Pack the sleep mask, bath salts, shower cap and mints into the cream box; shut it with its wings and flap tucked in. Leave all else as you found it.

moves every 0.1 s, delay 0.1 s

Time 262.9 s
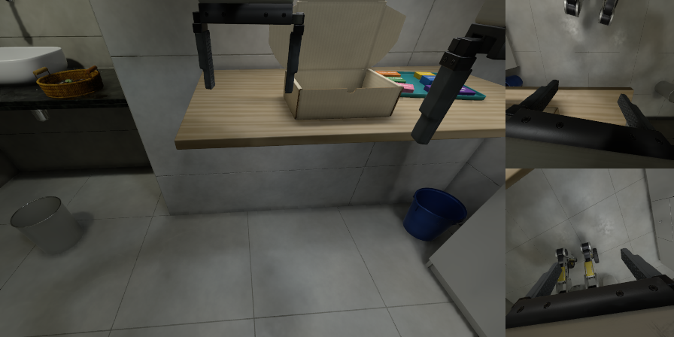C539 R560529298500600500599500485110e609486246 L498526332500600500401500515110e437485297 E509539

hold
L496503493
L491509481
L485514470
L480517462
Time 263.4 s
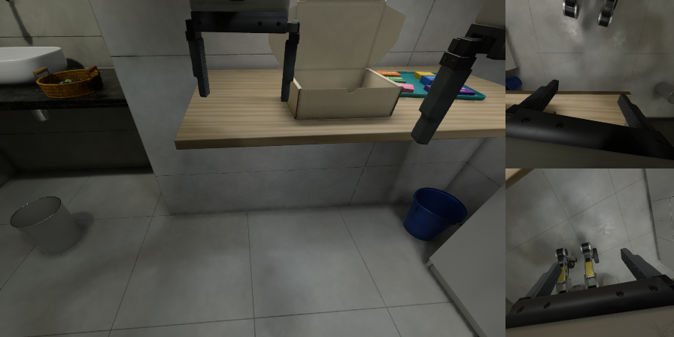C539 R560529298500600500599500485110e609486246 L495529327500600500401500515110e433485296 E509539

L480517462e468499488
L483515467e474499488
L489511478
L495505490
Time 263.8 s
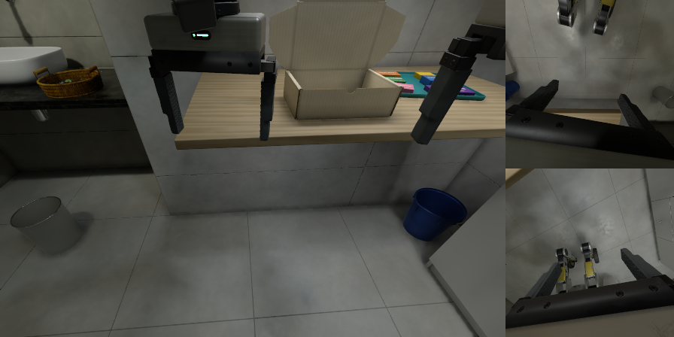C539 R560529298500600500599500485110e609486247 L488536313500600501401500515110e420485292 E509539

hold
hold
hold
R500498500 L500498500
R500493500e500493500 L500494500e500493500
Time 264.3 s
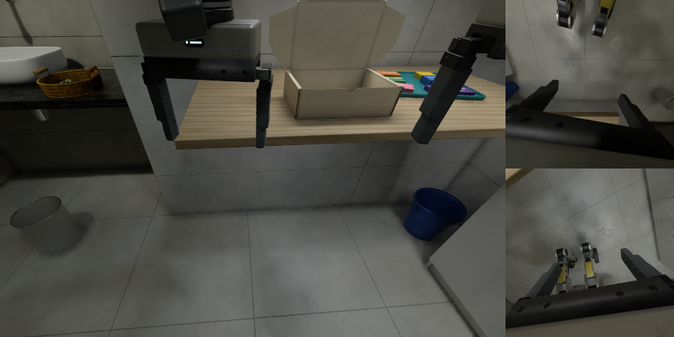C539 R560529298500600500599500485110e609486246 L487536311500600500401500515110e418485291 E509539

R500487500e500486500 L500487500e500486500
R500481500e500481500 L500481500e500481500
R500477500e499479500 L500476500e501479500
R500474500e499478500 L500474500e501478500
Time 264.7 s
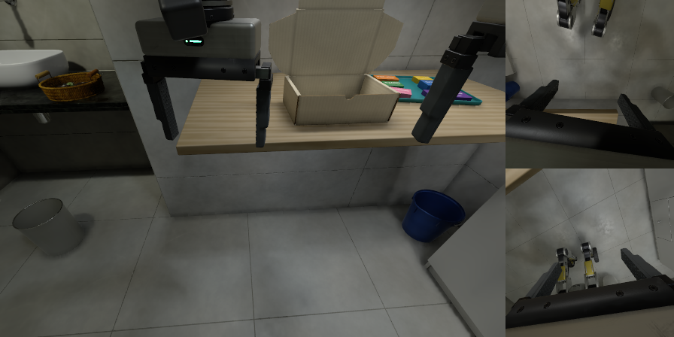C539 R560529298500600500599500485110e609486246 L487536311500600500401500515110e418485291 E509539

R500477500e500478500 L500477500e500478500
R500478500e500478500 L500478500e500478500
R500479500e500478500 L500479500e500478500
R500478500e500479500 L500478500e500478500
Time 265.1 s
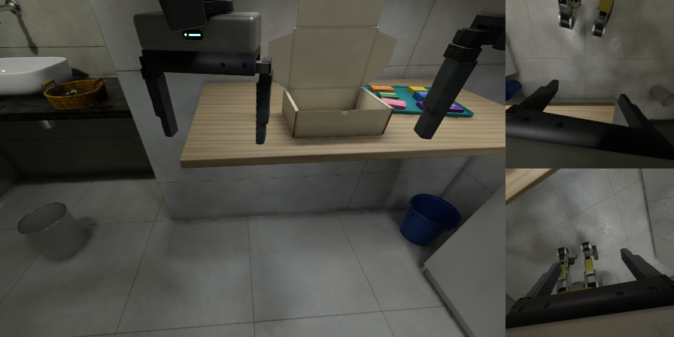C539 R560528298500600500599500485110e609486246 L487535311500600500401500515110e418485291 E509539

R500479500e500479500 L500479500e500479500
R500479500e500479500 L500479500e500479500
R500480500e500479500 L500480500e500479500
R499479500e500479500 L500479500e500479500
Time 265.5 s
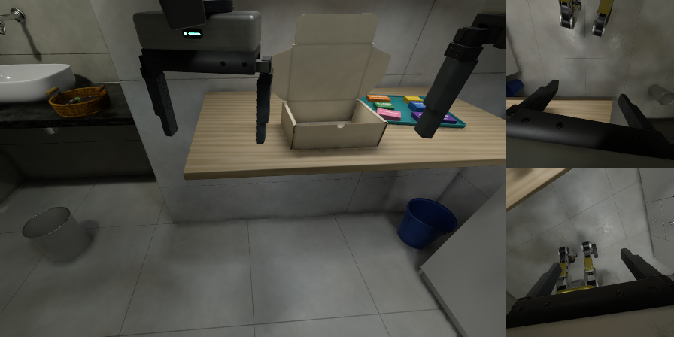C539 R560527298500600500599500485110e609486246 L487535311500600500401500515110e418485291 E509539

R500479500e500479500 L500479500e500479500
R500479500e500479500 L500479500e500479500
R500480500e500479500 L500480500e500479500
R500482500e501480500 L500482500e500480501
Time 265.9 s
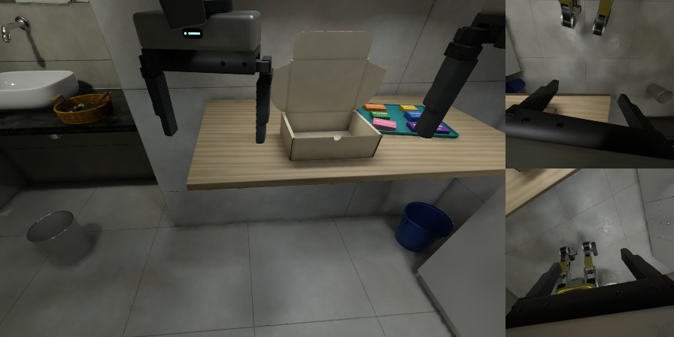C539 R560527298500600500599500485110e609486246 L487535311500600500401500515110e418485291 E509539

R500487500e502482500 L500486500e500481502
R500493500e501489500 L500493500e500489501
hold
hold
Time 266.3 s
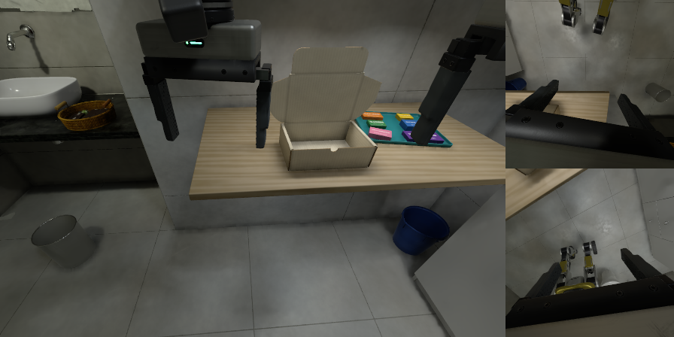C539 R560530298500600500599500485110e609486247 L487537311500600500401500515110e418485291 E509539

hold
hold
hold
B503500496
B510500486
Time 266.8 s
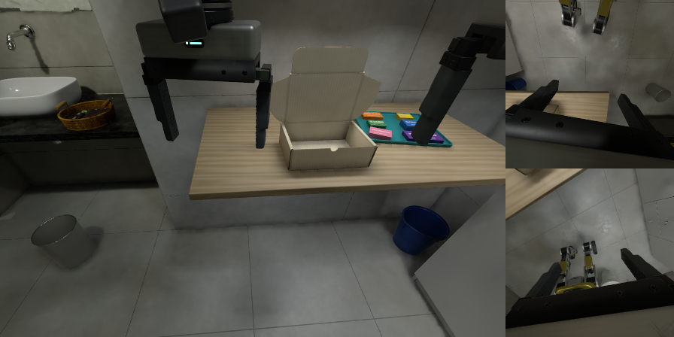C539 R560529298500600500599500485110e609486246 L487536311500600500401500515110e418485291 E509539

B521500473
L502500502 B532499459
R502501501 B541498447
B548497438
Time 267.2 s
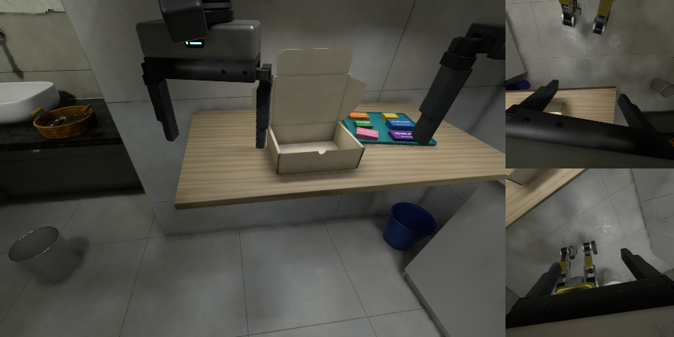C539 R560529298500600500599500485110e609486247 L487536311500600500401500515110e418485291 E509539

B554497431
B558496426
B559496423
B558496424
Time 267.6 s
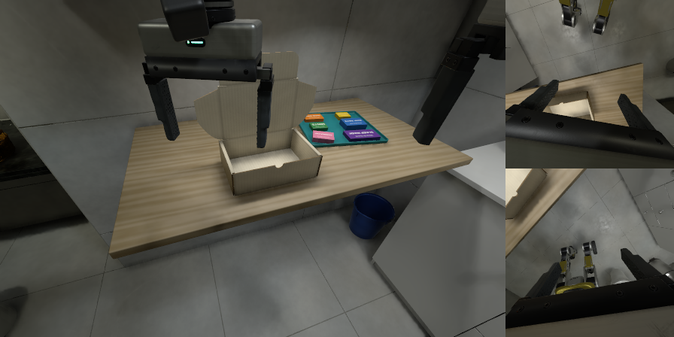C539 R560529298500600500599500485110e610486246 L488536311500600500401500515110e419485291 E509539

B555496428
B551496434
B544497442
B536498452
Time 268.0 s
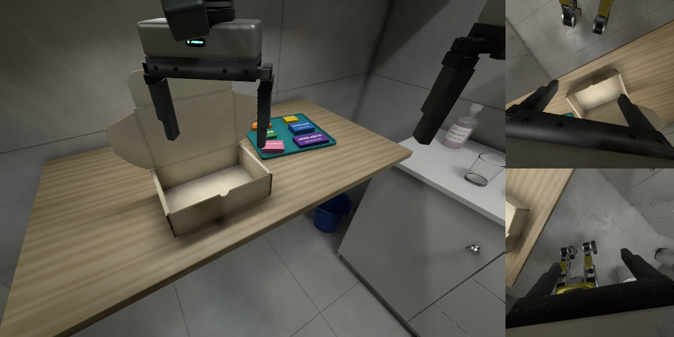C539 R560529298500600500599500485110e610486246 L487536311500600500401500515110e418485291 E509539

B527499465
R499499499 B516500478
L499500499 B506500492
R498499499 B501500506
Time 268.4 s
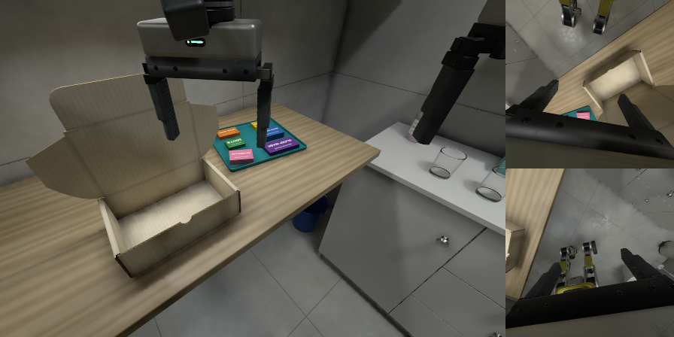C539 R560529298500600500599500485110e609486246 L487536311500600500401500515110e418485291 E509539

B502500519
L499500501 B505500530
B507500541
L499500500 B508501551
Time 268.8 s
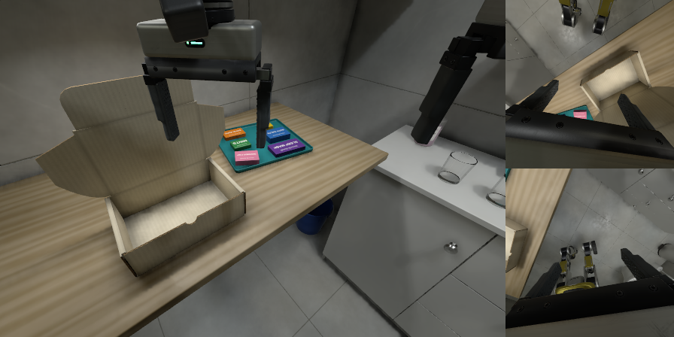C539 R560529298500600500599500485110e609486247 L487536311500600500401500515110e418485291 E509539

R499500500 B509501560
B511501568
L499500501 B512500573
R500500501 B512501577
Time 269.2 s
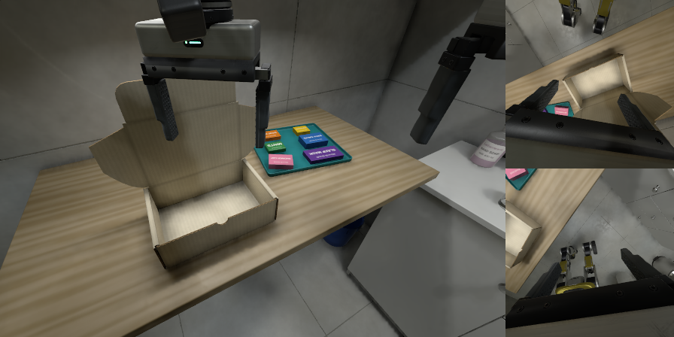C539 R560529298500600500599500485110e609486247 L487536311500600500401500515110e418485291 E509539

B512501579
B512501579
B512501577
B511501573
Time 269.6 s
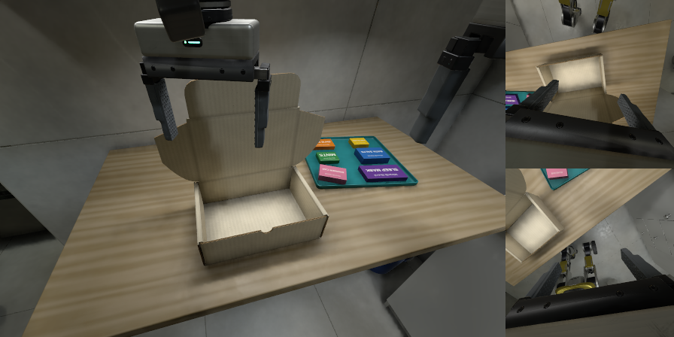C539 R560529298500600500599500485110e609486247 L487536311500600500401500515110e418485291 E509539

B510500568
B509500561
L501500499 B508500552
B507501541
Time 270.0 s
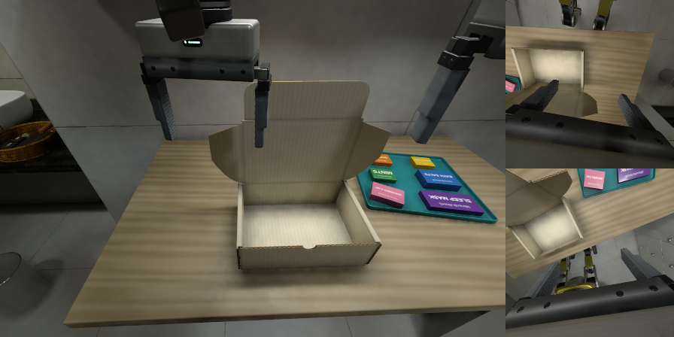C539 R560529298500600500599500485110e609486247 L487536311500600500401500515110e418485291 E509539

B505500530
R501500499 B503500519
L501500500
hold
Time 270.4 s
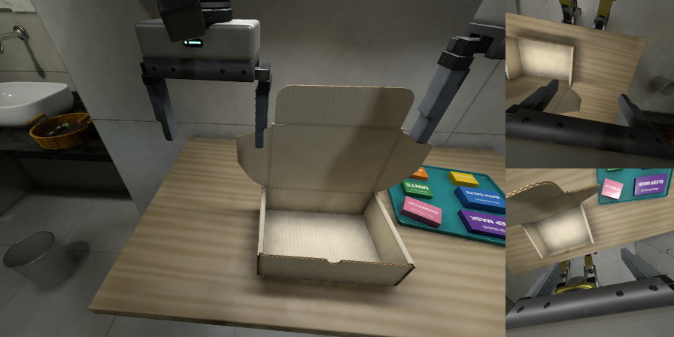C539 R560529298500600500599500485110e609486247 L487536311500600500401500515110e418485291 E509539

L501500500
hold
hold
hold
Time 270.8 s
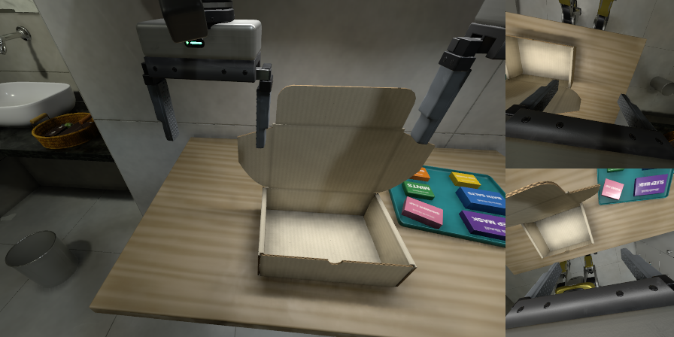C539 R560529298500600500599500485110e609486247 L487536311500600500401500515110e418485291 E509539

E491501
E472502
E452504
E448504
E462503
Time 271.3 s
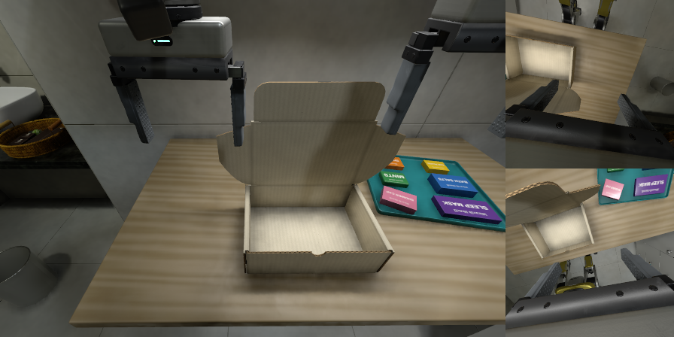C540 R551529305500600500600500497110e606486260 L477536309500600500400500503110e411485281 E502540

hold
hold
hold
hold
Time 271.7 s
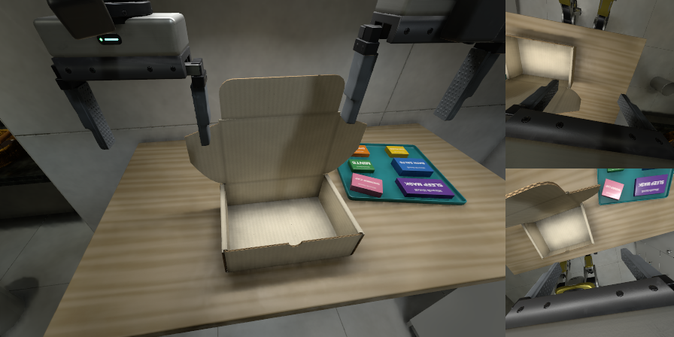C540 R543529310500600500600500507110e602486270 L469536307500600500400500493110e406485272 E496540

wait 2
R514507506507505498460 L495500487495493493490
R528515513514510495460 L490501475490486485500
R536519517518513493476 L487502471485480479500
R539520519518514492500 L487503475483477475500
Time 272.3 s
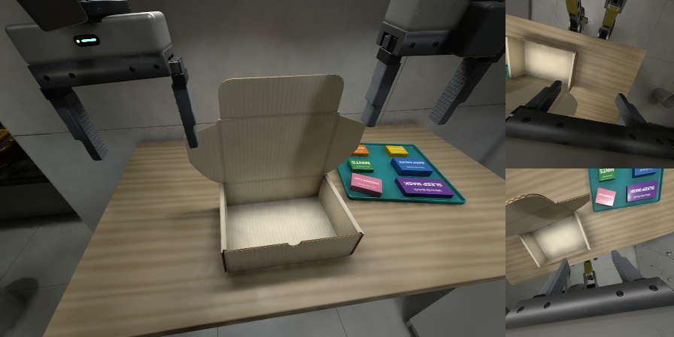C540 R549532312504599510600496500070e606488268 L467536302511599494402509483100e399488269 E496540

R544523522517517492500e521524491 L488506486481475474500e458536472
R549526525516520491500 L491508496481475474500e466537474
R553530528513524492500 L495508507481476474500e473536478
R555533531509528495500e511527504 L497508515482476474500e479535482
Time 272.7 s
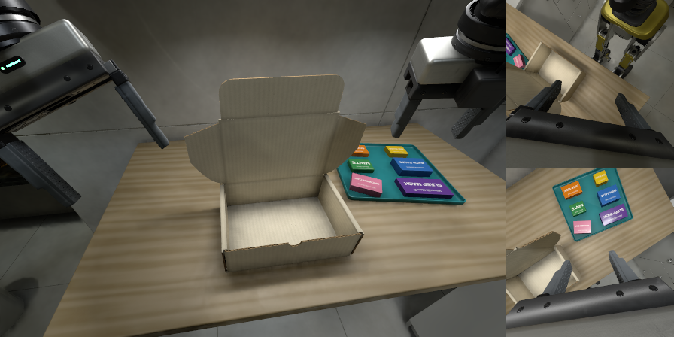C540 R568542322520593531596488473069e615498263 L463538295551584480423533445100e382503258 E496540

R554536534505532500500e507526511 L498509523482475474500e484531485
R553538537502534504500e501522516 L498511529481475474500
R547538540499536509500e494515522 L498512536482475473500
R540537541497538514500e487510529 L499513543482475474500
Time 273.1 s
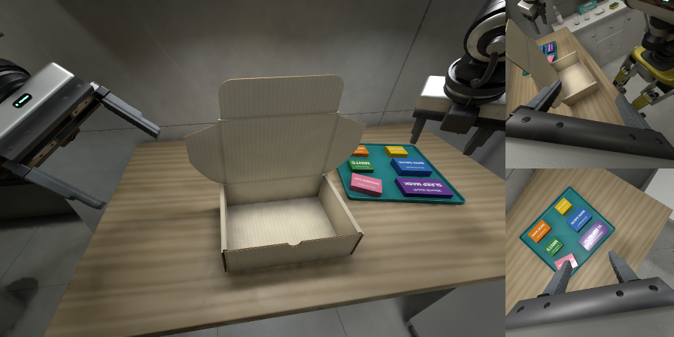C540 R590556336535590526574490434069e618508267 L461542304584552486464536414100e375516251 E496540

R531532540496537517500 L499514548482475474500
R523527537497535518500 L499515550482476474500
R515521533499530518500 L498515546484478477500
R510516530500526516500 L498512538487481481500
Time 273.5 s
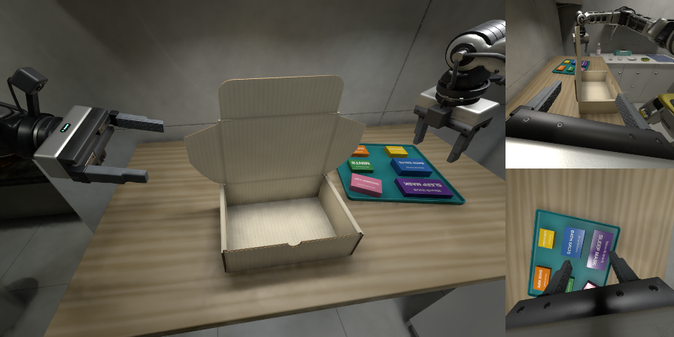C540 R604571352522597504531497405069e611512280 L461548323598515511509515402100e375526254 E496540

R506512525500522514500 L498507522493489489500
R503509520500518511500 L500502507498496496500
R501505512501510507500 L501498500
R500502505
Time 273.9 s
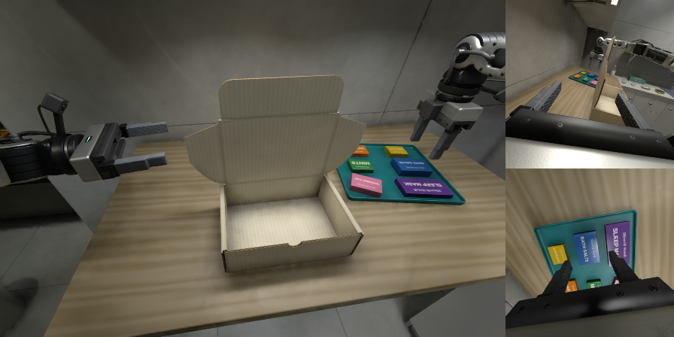C540 R608576362502600499498499400069e603518290 L460552334596500528528500404100e376532257 E496540

hold
R500500500500500499500
L500500500
hold
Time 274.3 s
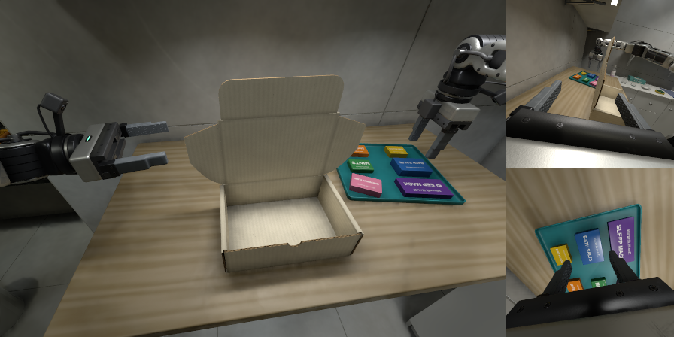C540 R608577364500600500495500400069e602519292 L460552334596500528528500404100e376532257 E496540

R500502500
R500512501
R501525501
R501532501
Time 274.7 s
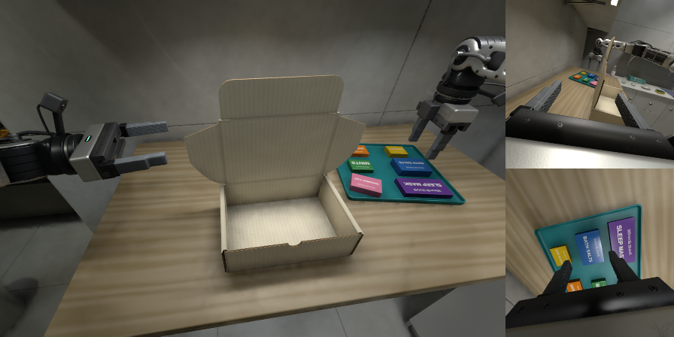C540 R608579364500600500495500400069e602520292 L460552334596500528528500404100e376532257 E496540

R501532500
R500526500
R500520500
R499510500
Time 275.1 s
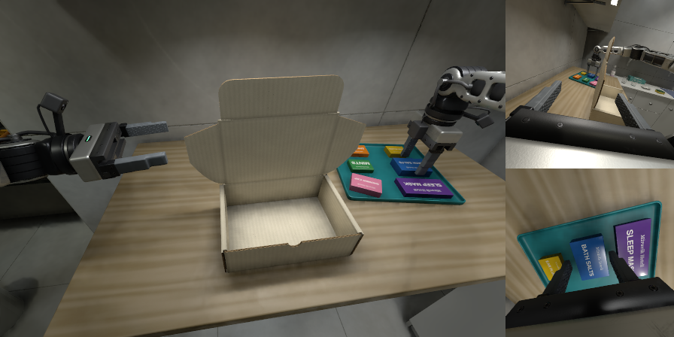C540 R608592364500600500495500400069e601526293 L460552334596500528528500404100e376532257 E496540

R500503500
hold
R500500500
R499500500500501500483
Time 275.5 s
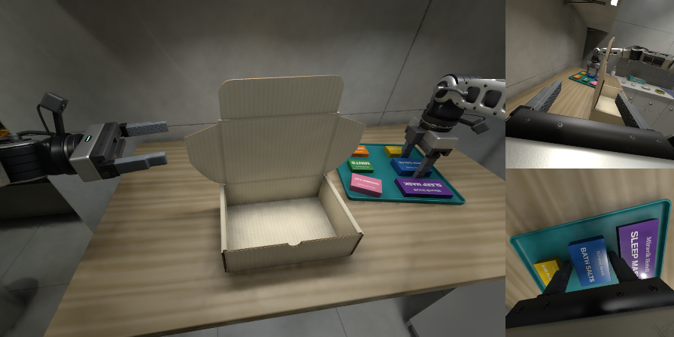C540 R608594364500600500495500400069e601527293 L460552334596500528528500404100e376532257 E496540

R500500500
R500500500500500500500
hold
R500500500
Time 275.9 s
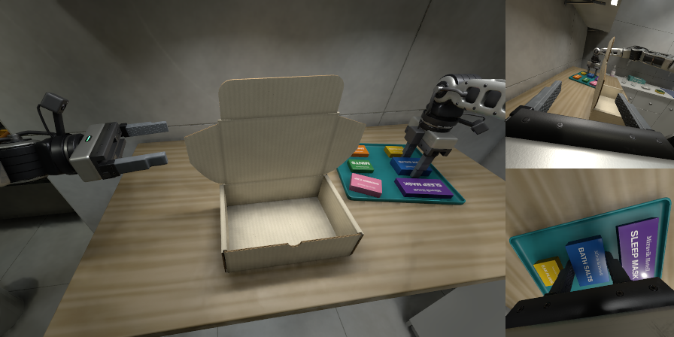C540 R608594364500600500494500400054e601527293 L460552334596500528528500404100e376532257 E496540

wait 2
R500484500
R499467499500499500500
R494459493500496500500
R488462485500492500500e514476483
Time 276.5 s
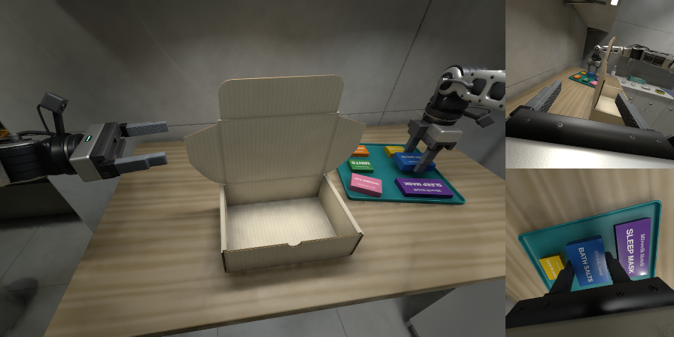C540 R608588364500600500495500400054e602524292 L460552334596500528528500404100e376532257 E496540

R479473474500485500500
R472485465499478500500
R466492458499473500500
R461492453499470501500
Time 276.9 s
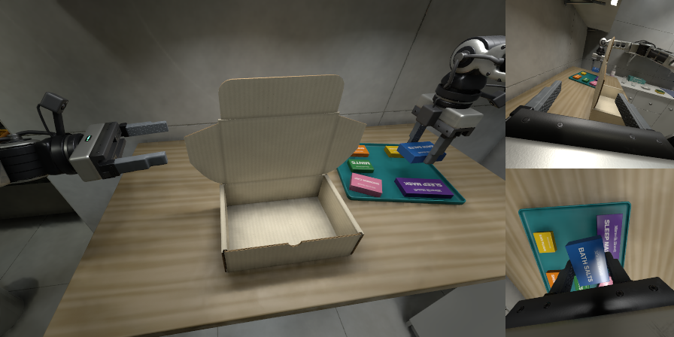C540 R600576354501600500516500401054e610516282 L460552334596500528528500404100e376532257 E496540

R456492450500468501500
R452492452500466500500
R448493457499465500500e504497492
R443495464499465500500e495491504
